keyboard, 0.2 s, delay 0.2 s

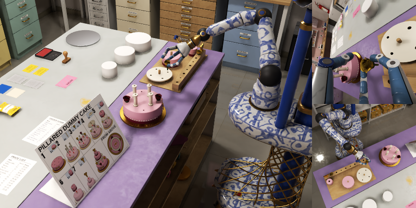R 68 1072 1824, -80 57 -18, 56 82 13, 44, tips 0 -37 147, 22 12 147, -24 13 147. Base. Camera 1245, 0 60 80, 100 0 0

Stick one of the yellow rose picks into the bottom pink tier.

> a25 r1 s31 q8 x15
